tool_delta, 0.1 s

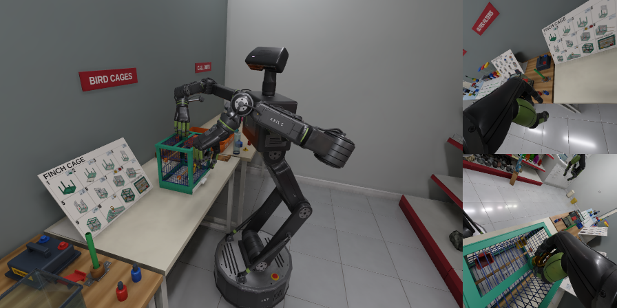R -222 412 1156, -5 100 1, 23 2 -97, 19, tips 12 30 124, 22 63 125, 4 64 125, -13 59 121, -28 61 110. L -65 338 660, 1 100 0, 98 0 22, 10, tips 15 -29 125, 15 -64 126, 6 -43 74, -9 -40 66, -22 -39 60. Base. Camera 691, 2 41 91, 100 -5 0

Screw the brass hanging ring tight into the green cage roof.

R499501498499500540485t506515496i499492497m500495498r500501500l500500500 L500500500500500500499t500501500i500500500m500500500r500500500l500500500 B500500500
